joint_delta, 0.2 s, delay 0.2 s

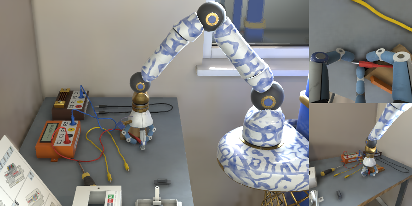R joints 23 32 8 110 -7 38 80, 480 -128 -1, 1 0 -100, -2 -100 0, 29, tips 0 -23 132, 20 11 132, -19 11 132. Torso joints 455. Base. Camera 757 1198 833, -22 -87 -44, -97 24 1

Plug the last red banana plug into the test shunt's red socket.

R500503500500500499500490t500506501i494498501m505497501 B500500500
